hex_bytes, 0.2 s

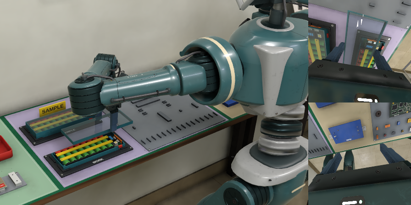R 439 713 1652, 1 100 0, 80 -1 60, 110. L -116 869 1312, 0 100 0, 59 0 -81, 81. Base. Camera 934, 2 52 86, 100 -5 0

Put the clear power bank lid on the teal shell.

80080080080080080000066592F850800800800509800800800
